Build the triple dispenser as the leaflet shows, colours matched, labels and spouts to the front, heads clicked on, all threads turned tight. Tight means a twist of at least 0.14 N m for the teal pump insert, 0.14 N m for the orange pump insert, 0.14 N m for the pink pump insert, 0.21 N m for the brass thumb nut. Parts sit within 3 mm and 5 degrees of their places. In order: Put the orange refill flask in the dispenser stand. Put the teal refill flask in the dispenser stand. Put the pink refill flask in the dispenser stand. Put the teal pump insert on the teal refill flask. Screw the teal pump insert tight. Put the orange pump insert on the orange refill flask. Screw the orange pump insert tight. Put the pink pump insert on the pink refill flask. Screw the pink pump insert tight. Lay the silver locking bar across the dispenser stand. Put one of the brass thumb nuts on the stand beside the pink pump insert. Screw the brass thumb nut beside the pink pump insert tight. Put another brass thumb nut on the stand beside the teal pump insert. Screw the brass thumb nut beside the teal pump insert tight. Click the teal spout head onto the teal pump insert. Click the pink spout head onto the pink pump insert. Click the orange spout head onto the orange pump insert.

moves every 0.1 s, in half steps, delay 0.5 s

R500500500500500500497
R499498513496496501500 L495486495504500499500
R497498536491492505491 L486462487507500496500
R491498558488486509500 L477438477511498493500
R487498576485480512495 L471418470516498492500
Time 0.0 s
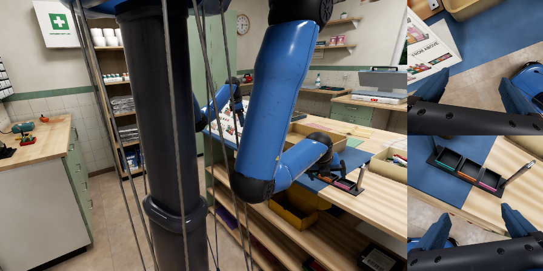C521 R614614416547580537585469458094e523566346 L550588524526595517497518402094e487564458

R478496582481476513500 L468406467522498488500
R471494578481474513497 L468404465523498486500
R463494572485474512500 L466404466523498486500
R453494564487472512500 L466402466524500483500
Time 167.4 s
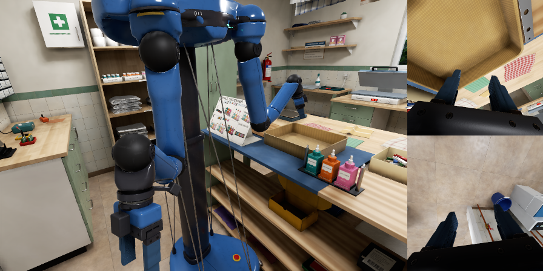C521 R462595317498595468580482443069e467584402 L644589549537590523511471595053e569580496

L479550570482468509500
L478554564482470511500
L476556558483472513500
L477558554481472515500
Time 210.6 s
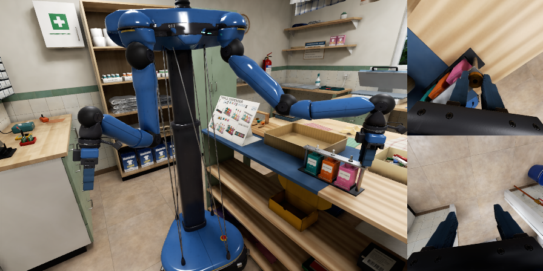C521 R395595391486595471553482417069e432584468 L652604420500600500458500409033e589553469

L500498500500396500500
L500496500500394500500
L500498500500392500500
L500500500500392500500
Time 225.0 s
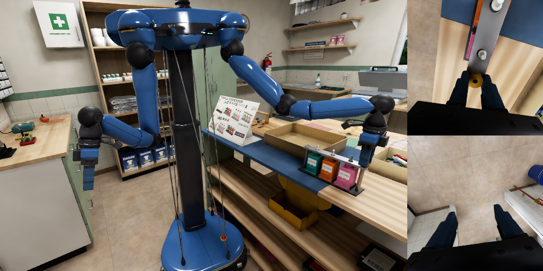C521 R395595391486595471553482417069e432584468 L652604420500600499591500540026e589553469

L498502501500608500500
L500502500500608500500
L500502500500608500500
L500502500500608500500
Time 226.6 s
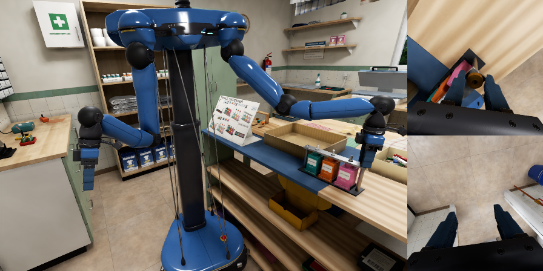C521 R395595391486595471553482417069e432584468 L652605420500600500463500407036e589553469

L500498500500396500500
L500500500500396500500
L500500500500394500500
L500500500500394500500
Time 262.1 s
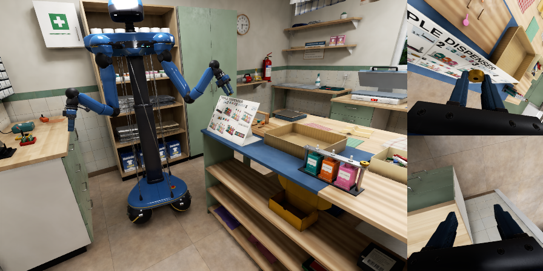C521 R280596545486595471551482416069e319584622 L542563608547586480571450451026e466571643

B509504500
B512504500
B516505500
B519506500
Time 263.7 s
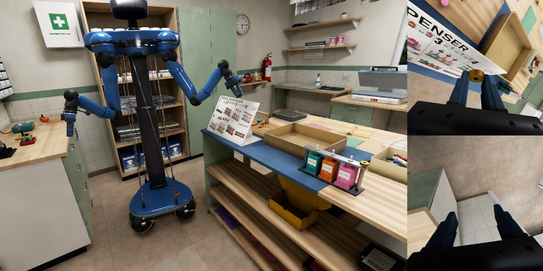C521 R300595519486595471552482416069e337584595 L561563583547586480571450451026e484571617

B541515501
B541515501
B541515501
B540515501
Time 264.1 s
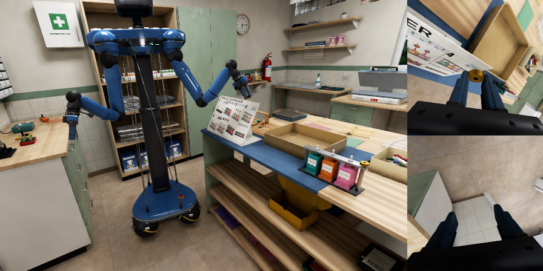C521 R312595505486595471552482416069e349584581 L573563570547586480572450452026e496571604

B540515501
B539514501
B539514501
B538514501
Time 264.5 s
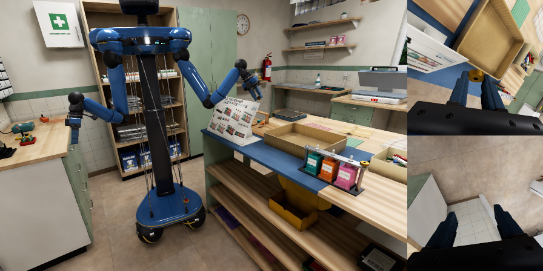C521 R325595489486595471552482417069e362584566 L586564555547586480572450452026e508571589

B535513501
B533512501
B532512501
B530511501
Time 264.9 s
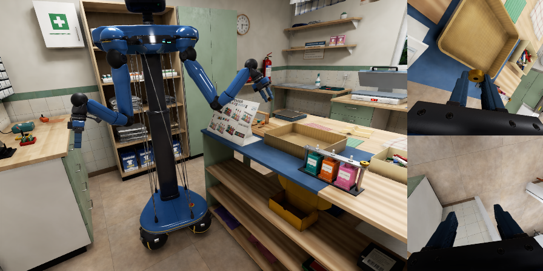C521 R338595475486595471553482417069e374584552 L598563542547586480572450452026e521571575

B528510501
B525509501
B523509500
B520508500
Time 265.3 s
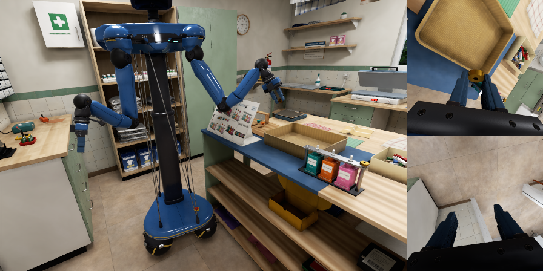C521 R349595462486595471553482417069e385584540 L609564530547586480572450452026e531571563

B517506500
B514505501
B511504501
B508503500
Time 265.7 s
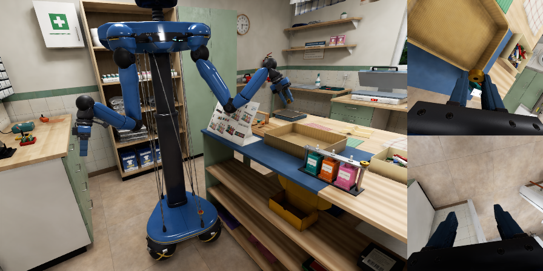C521 R357595453486595471553482417069e393584530 L617564521547586481572450452026e539571554

B505502500
hold
hold
hold
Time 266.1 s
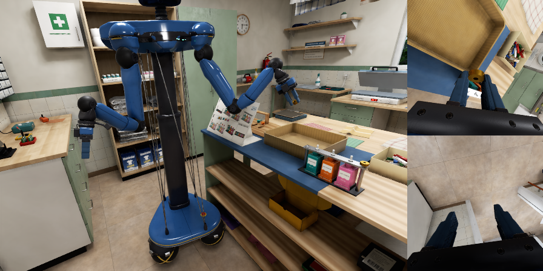C521 R362595448486595471553482417069e398584525 L622564516547586481572450452026e544571549

L498508486497496505500
L498522468493492512500
L497534449489486520500
L498544436487482522500
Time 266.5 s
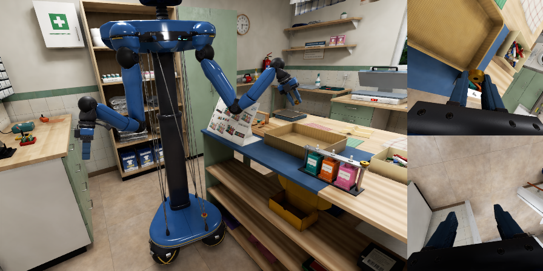C521 R363595447486595471553482417069e399584524 L623564515547586481572450452026e545571548

L498548430485480523500
L497546428483480521500
L497546428482480519500
L497546428482480519500
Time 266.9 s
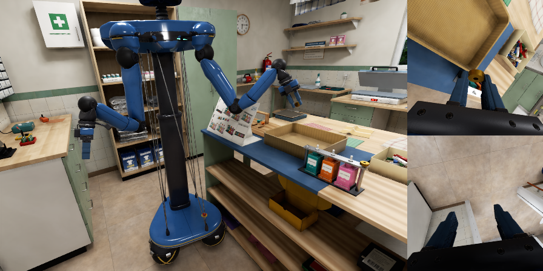C521 R362595447486595471553482417069e399584524 L622568509540589479579455460026e546570546

L497544433481480522500
L496538437479484522500
L497532443477486523500
L497530449477488523500
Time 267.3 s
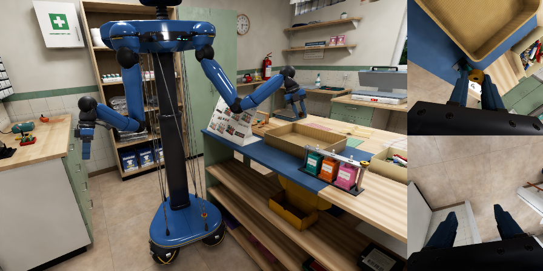C521 R362595447486595471553482417069e399584524 L622579493529592474591465478026e546568541

L496526453477490523500
L497522457477492523500
L497518466480494520500
L498512476485496514500
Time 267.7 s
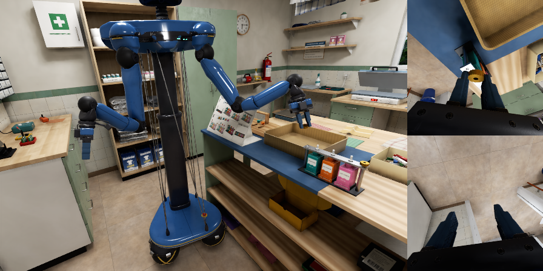C521 R362595447486595471553482417069e399584524 L621588479517591463598480494026e548566538

L501504487492498508500
hold
hold
hold
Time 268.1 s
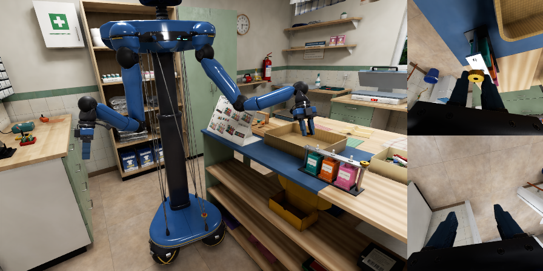C521 R362595447486595471553482417069e399584524 L620594469504586450600496503026e551564538

L499508502
L500518500
L500520500
L500520500
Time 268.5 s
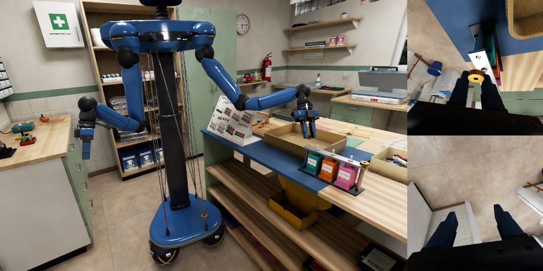C521 R362595447486595471553482417069e399584524 L621594468502585447600500504026e552563538

L501520502
L501518502
L500514500
L500512500
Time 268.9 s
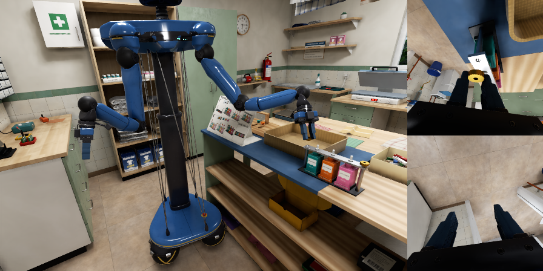C521 R362595447486595471553482417069e399584524 L621598468502585447600500504026e551563538

L498510501
L498508501
hold
hold
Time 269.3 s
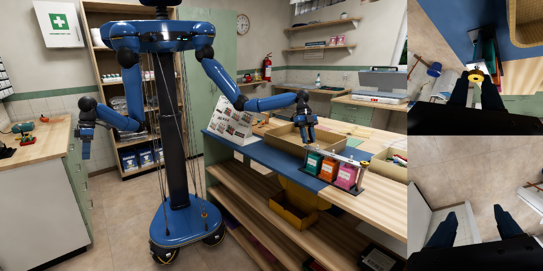C521 R362595447486595471553482417069e399584524 L621602468502585447600500504026e551564538

hold
L500492500502494501500
L501474502502486501500
L502464499500478500500
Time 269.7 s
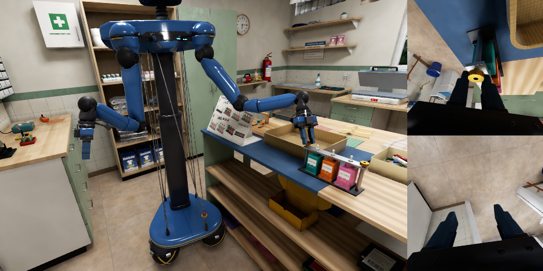C521 R362595447486595471553482417069e399584524 L621602468502584446600499504026e551564538

L501466502500472500500
L501474502500472500500
L500484500500478500500
L500494500
hold
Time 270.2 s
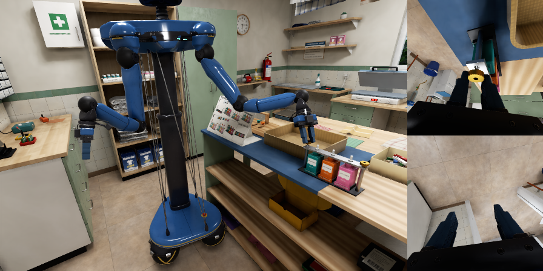C521 R363595447486595471553482417069e399584524 L621599468506585448599500511026e549565538

hold
hold
L500508500
L499516498
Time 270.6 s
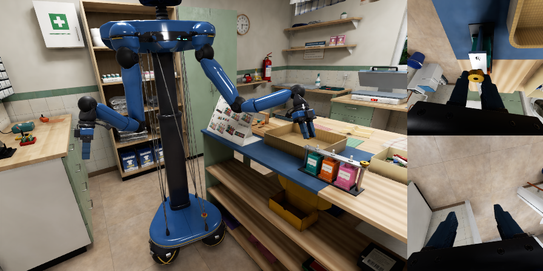C521 R362595447486595471553482417069e398584524 L621594468515585449596500529026e547567538

L499520498
L502520499
L502520499
L500518500
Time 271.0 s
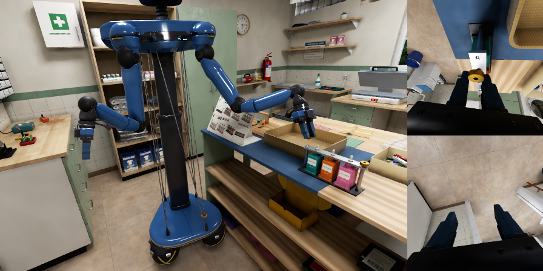C521 R363595447486595471553482417069e399584524 L621595468515585450596500529026e547567538

L500516500
L500512500
L498508501
L499506502
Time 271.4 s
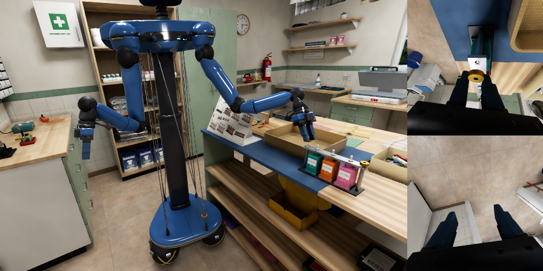C521 R362595447486595471553482417069e399584524 L621599468515585450596500529026e546567539

L501504502
hold
hold
hold
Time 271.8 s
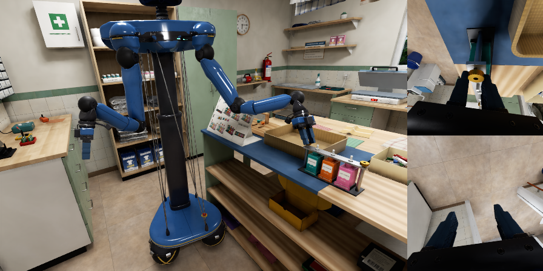C521 R362595447486595471553482417069e399584524 L621603468515585450596500529026e546567539

hold
L501504502500500500513
hold
hold
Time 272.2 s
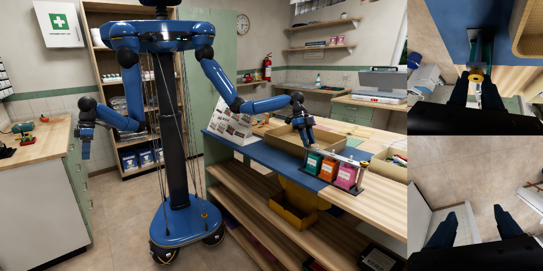C521 R362595447486595471553482417069e399584524 L621603468515585449596500529026e546567539

hold
L500502500
hold
L498496501
L496480507
L495462514
L497454513
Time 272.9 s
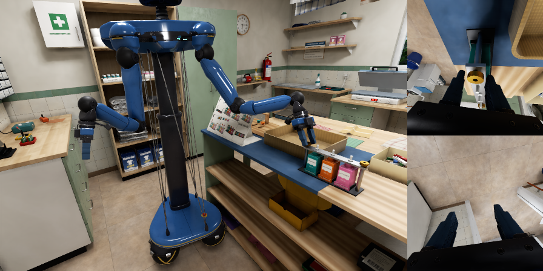C521 R362595447486595471553482417069e399584524 L622604468515585450596500529039e546568539

L498458507499494502500
L501474502493468519500
L500490500489440536500
L500498500487428545500
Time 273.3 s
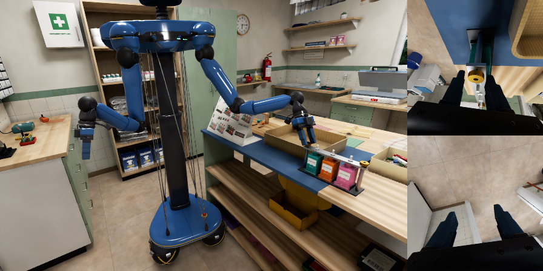C521 R362595447486595471553482417069e399584524 L621601469515585450596500529039e546568539

L499500498487426545500
L500500500487426545500
L500500500485426545500
L500500500485426545500
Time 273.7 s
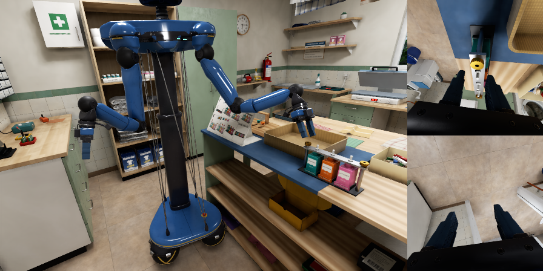C521 R362595447486595471553482417069e399584524 L621594470516585449589510545039e546567539

L500500500489430542500
L500500500499454527500
L500504500510480514500
L500506500520490511500
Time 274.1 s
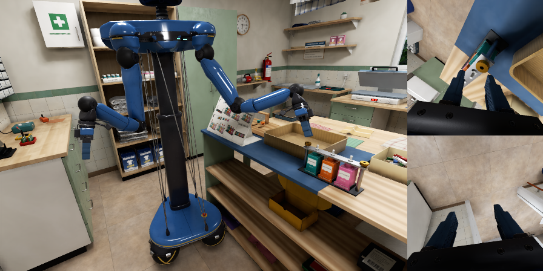C521 R362595447486595471553482417069e399584524 L621593470515585449543541581039e547567539

L498510501526490512500
L500510500528490513500
L500510500528490513503
L500510500528490511500
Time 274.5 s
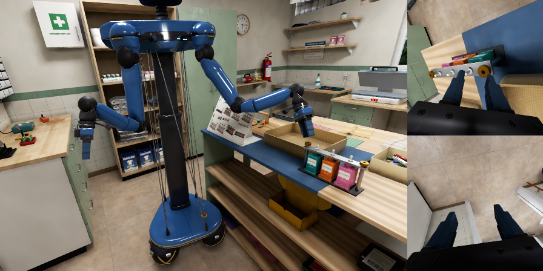C521 R362595447486595471553482417069e399584524 L621594470514587452495549587039e548566538

L499512502528488511500
L499516502528488511500
L498520501527490509500
L500524500520492505500
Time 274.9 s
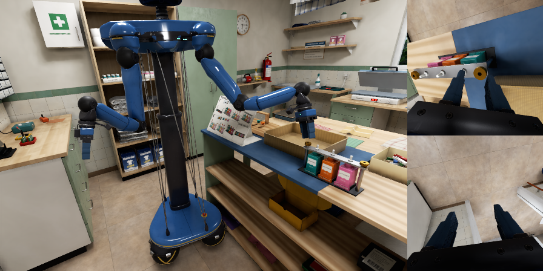C521 R362595447486595471553482417069e399584524 L621596470509595471484530594039e553559530

L500524500511496501500
L499514502504498501500
hold
hold
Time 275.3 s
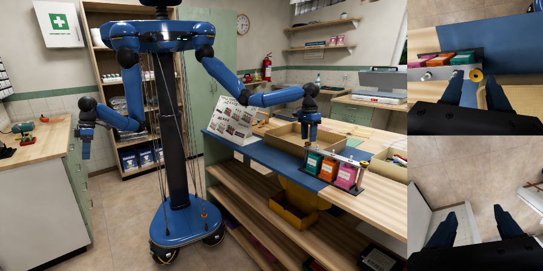C521 R362595447486595471553482417069e399584524 L621600470502600492474508596042e557549522

L500500500
hold
hold
L502500499
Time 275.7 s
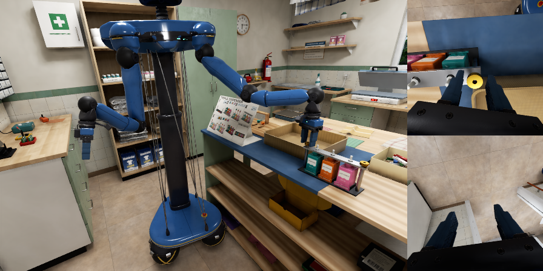C521 R362595447486595471553482417069e399584524 L620604470500600500471500596042e558547521

L503502497500500500478
hold
hold
hold
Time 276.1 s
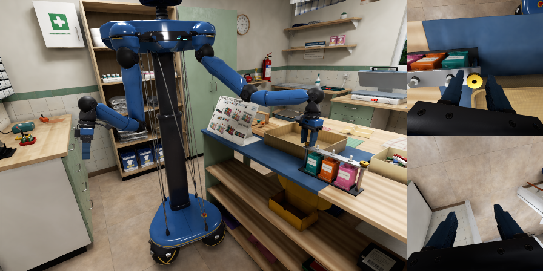C521 R362595447486595471553482417069e399584524 L620604470500600500471500596042e558547521

hold
hold
hold
hold
